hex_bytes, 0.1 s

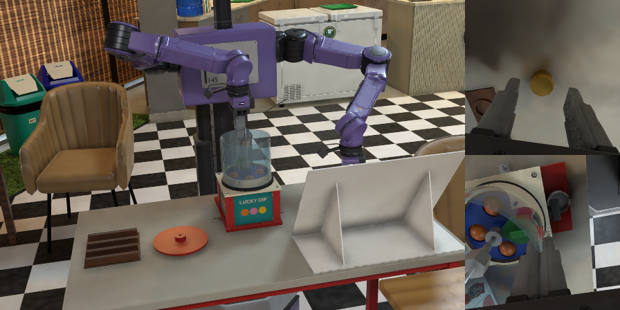R -4 525 1537, 0 100 0, -18 0 98, 4. L 328 724 1518, 0 100 0, 16 0 99, 51. Base. Camera 770, -2 36 93, 100 5 0

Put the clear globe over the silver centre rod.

805800800800800800FFF800800800800800800767800800800
